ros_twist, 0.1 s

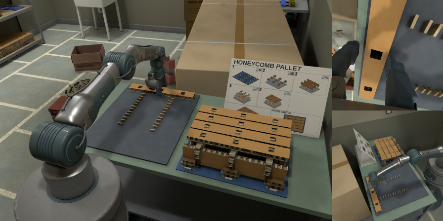R 798 -112 25, 3 0 -100, -99 13 -3, 67. Base. Camera -500 -481 872, 79 20 -58, 22 -98 -5

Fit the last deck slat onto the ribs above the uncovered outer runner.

twist: {linear: {x: 0.000, y: 0.000, z: 0.000}, angular: {x: 0.00, y: 0.00, z: 0.00}}
gripper: {position: 0.067}
cmd_vel: {linear: {x: 0.000, y: 0.000}, angular: {z: 0.00}}
